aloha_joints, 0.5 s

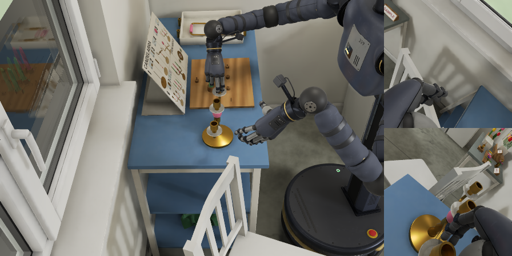R joints 51 41 -43 86 87 -81 -51, 556 -197 186, 0 -1 -100, 16 99 -1, 36, tips 15 21 124, 23 72 125, 7 72 125, -10 40 66, -21 39 59. L joints 44 47 -14 118 63 -90 102, 551 218 394, 25 -80 -55, -75 -52 42, 96, tips 15 12 123, 21 -106 124, 4 -106 125, -13 -107 122, -28 -104 102. Torso joints 768. Base. Camera 843 1122 1332, -9 -69 -72, -98 18 -6
[0.763, 0.829, -0.247, 2.057, 1.099, -1.563, 1.787, 1.00, 0.015, 0.012, 0.123, 0.021, -0.106, 0.124, 0.004, -0.106, 0.125, -0.013, -0.107, 0.122, -0.028, -0.104, 0.102, 0.883, 0.712, -0.749, 1.497, 1.518, -1.411, -0.884, 0.37, 0.015, 0.021, 0.124, 0.023, 0.072, 0.125, 0.007, 0.072, 0.125, -0.010, 0.040, 0.066, -0.021, 0.039, 0.059, 0.768, 0.000, 0.000, 0.000]

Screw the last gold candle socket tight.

[0.763, 0.828, -0.247, 2.059, 1.099, -1.565, 1.788, 1.00, 0.015, 0.012, 0.123, 0.021, -0.106, 0.124, 0.004, -0.106, 0.125, -0.013, -0.107, 0.122, -0.028, -0.104, 0.102, 1.049, 0.546, -0.840, 1.165, 1.641, -1.777, -1.541, 0.24, 0.015, 0.029, 0.124, 0.023, 0.065, 0.125, 0.007, 0.065, 0.125, -0.010, 0.040, 0.065, -0.021, 0.039, 0.059, 0.768, 0.000, 0.000, 0.000]
